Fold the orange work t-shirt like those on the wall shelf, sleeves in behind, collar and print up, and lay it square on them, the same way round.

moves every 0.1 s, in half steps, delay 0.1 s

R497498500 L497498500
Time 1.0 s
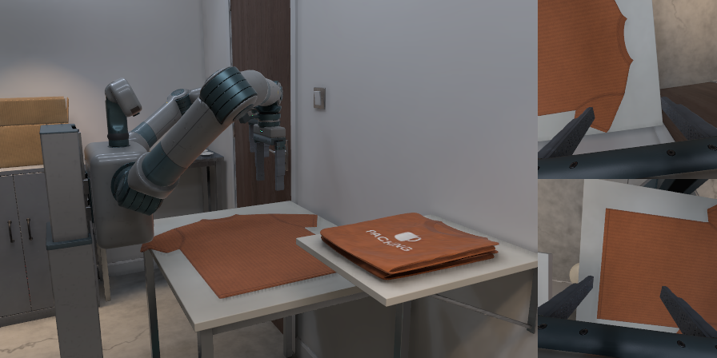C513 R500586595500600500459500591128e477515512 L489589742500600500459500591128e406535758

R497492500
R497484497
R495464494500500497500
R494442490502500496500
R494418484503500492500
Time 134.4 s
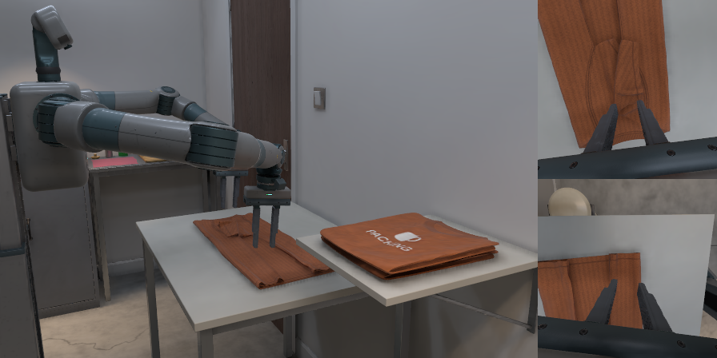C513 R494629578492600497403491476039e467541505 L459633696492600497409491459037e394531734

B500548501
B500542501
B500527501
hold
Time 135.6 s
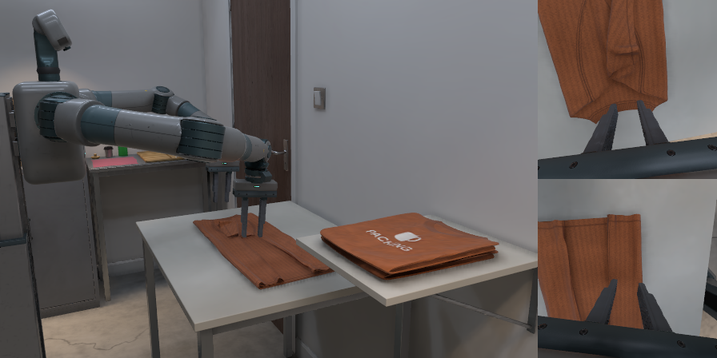C513 R485628599492600496403491476039e459541524 L449633717492600496409491459037e385531754

hold
hold
hold
R491496508500502500500 L500498503500504500500
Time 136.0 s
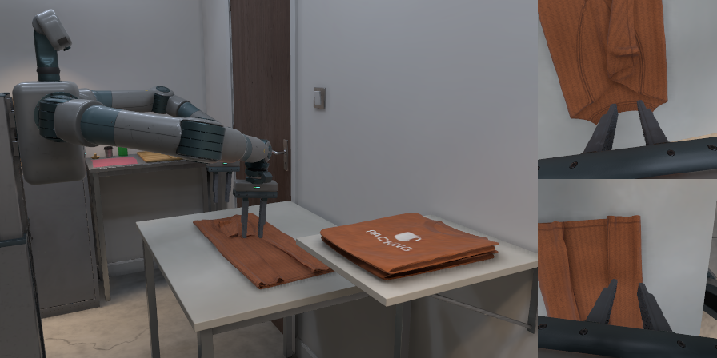C513 R485628598492600496403491476039e459541524 L449633716492600496409491459037e385531753

R483494517500506500500 L503498503500508500500
R471492536500514497500 L509498508500514497500
R457490554500520497500 L515500511500522497500
R443490571500528494500 L522500516499530496500
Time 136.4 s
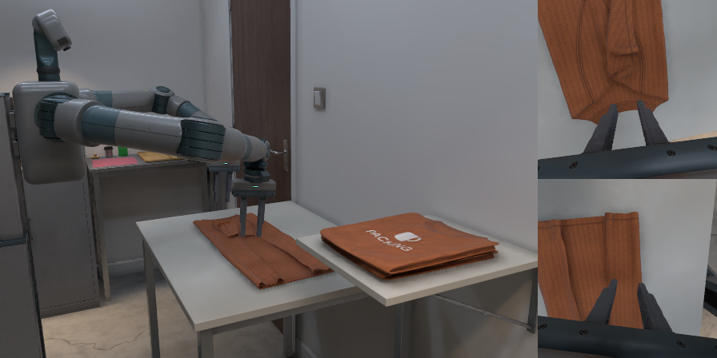C513 R484628600492600496403491479039e459541525 L450633716492600497408491462037e385531753

R433490585500532494500 L524500519499536496500
R430490593500536494500e522504565 L527500519500538494500
R429492596500536494503e523504573 L527498519500540494503
R429492596502538496500e523504581 L529498518500540494500
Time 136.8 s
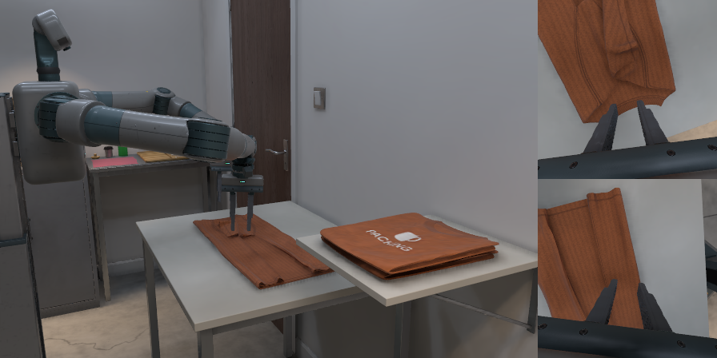C513 R475627612495600498400494495039e462542532 L454633719493600498402493479037e386532752

R431494597502538496500 L529498518500540494500
R434494597500538494500 L526500517500540494500
R436496600500536494500 L526500517500540494500
R439498601500536494500 L523502517500540494500
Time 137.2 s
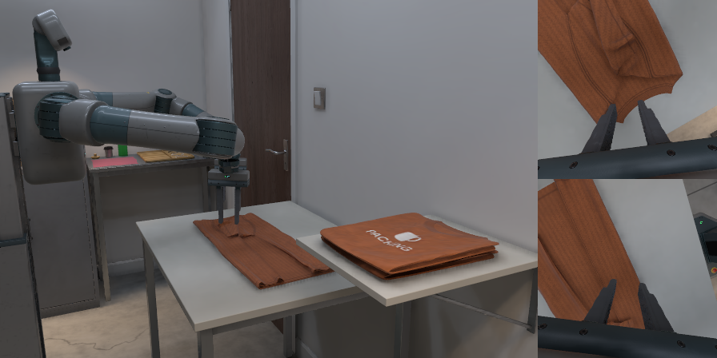C513 R464626628497600499401497515042e465543545 L459633722496600499400496501040e387534751

R443498602502536496500 L524502516500540494500
R446500603502538496500 L523502514500540494500
R447500604502538499500e501514611 L523500514502540496500
R446502605502540499500e496512615 L523500514502540496500
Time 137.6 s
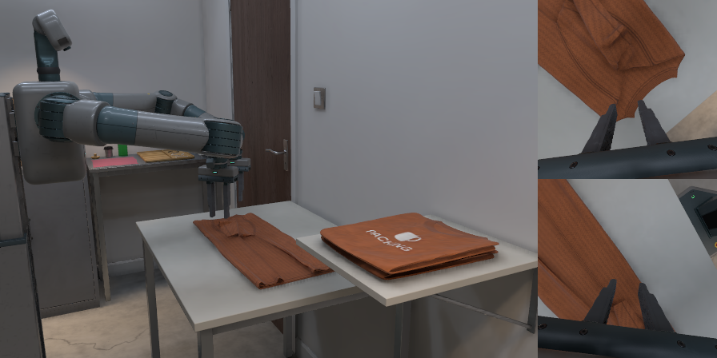C513 R455626644500600499406500535042e467545561 L463634725498600499403498523040e388535750

R447504607502540499500 L522500513500540497500
R447508607502538499500 L522502513500540497500
R447510607502538499500 L519504513500540497500
R447512607500538500500 L519508513500540497500
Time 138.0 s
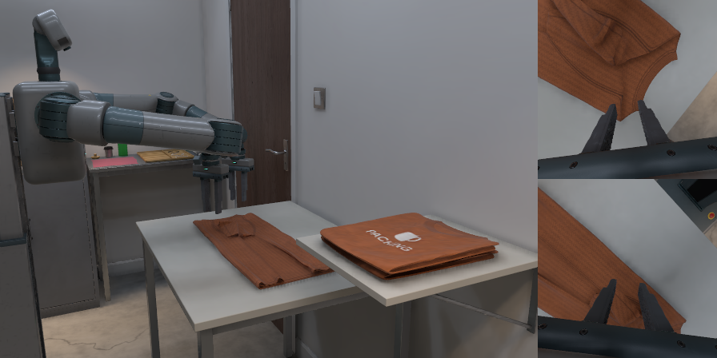C513 R447627661500600499416501555042e466547579 L467634727500600500410500544040e390537748

R447514604500538500500 L519510513500540500500
R447516604501538502500 L519512510500540500500
R449518603503538500500e462522602 L519514510500542500500
R452522600503538500500 L518516508502540499500
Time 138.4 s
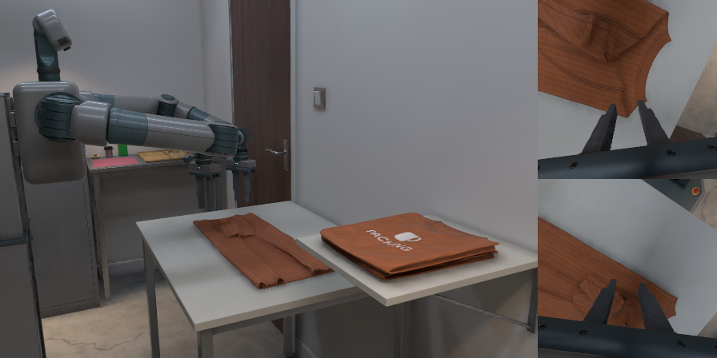C513 R439629678500600499429501571042e462552597 L470636729500600500422500563040e391540746

R453526599502536499500 L516518510502540499500
R456534596502532499500 L516518510502540499500
R461542595502528499500 L515520508500540500500
R467548587502524499500 L514518507500538500500
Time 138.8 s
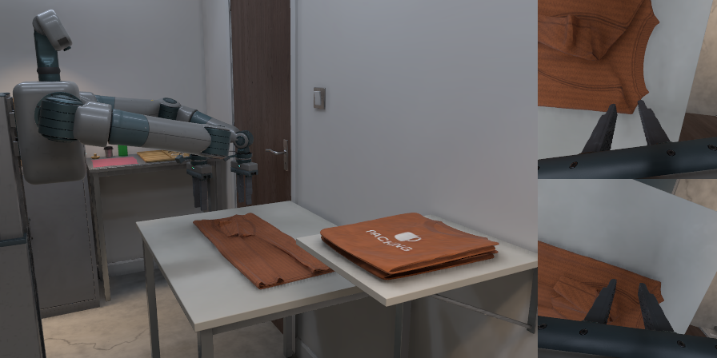C513 R431633694500600499445501584042e454555614 L473639731500600500439500579040e393543744

R472550575502522499500 L511518506500534500500
R479540555502516499500 L508512503502526499500
R485528537502512499500 L505508503502518499500
R491514521
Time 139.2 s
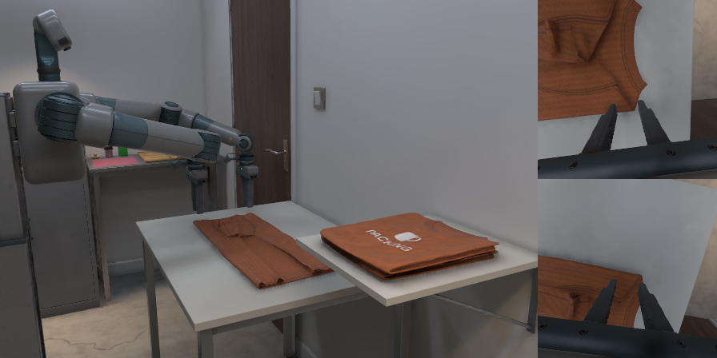C513 R427641707500600499456501590042e445561626 L476643733500600499455501589040e395546741

hold
hold
hold
hold
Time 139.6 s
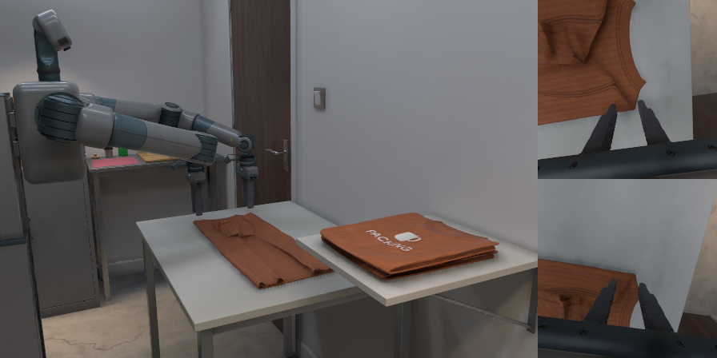C513 R426643710500600499459501591042e443562628 L476643733500600500459500591040e395547740

hold
hold
R500498494 L499496493
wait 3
R500498497
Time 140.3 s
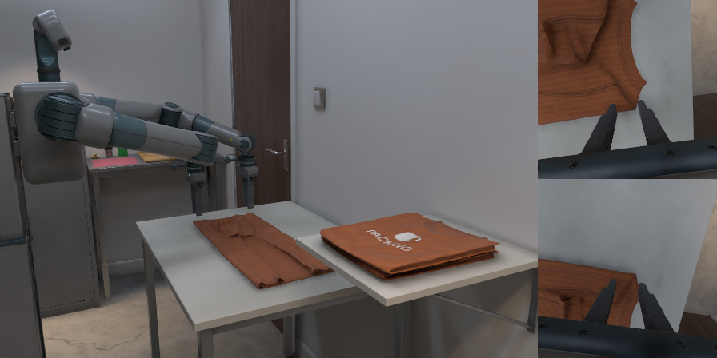C513 R426643710500600499459501591042e443562628 L476643732500600500459500591040e396547740

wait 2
R500502494 L499502496
R502506493 L502506493499500498500
R504514489499500498500e498502501 L504514489
R505520488496500498500 L505520488496500498500
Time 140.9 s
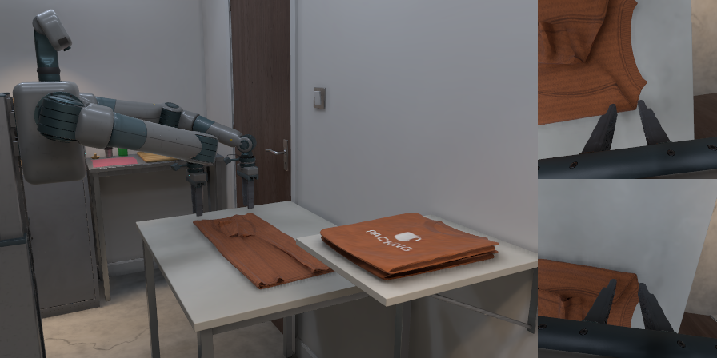C513 R426644709500600499459501591042e443563627 L476644732500600500459500591040e396547740

R506524489 L504524489496500498500
R503526492496500498500 L503526492496500498500
R502526493 L502526493496500498500
R500526494497500497500 L499528493
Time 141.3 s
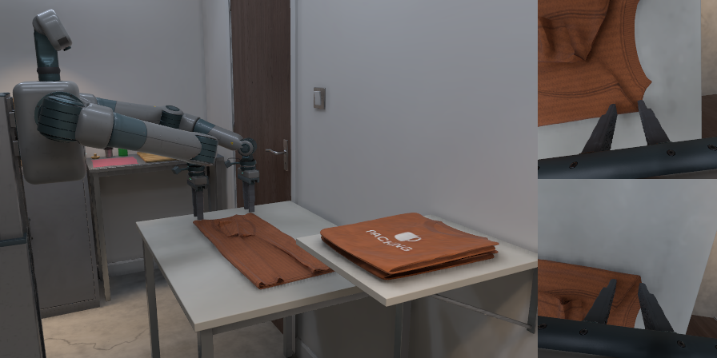C513 R427648708501600497459503591042e443564628 L477647731501600497459503591040e396550738

R500524494 L499524496497500497500
R499518496 L497518497
R499510496499500498500
R499504498
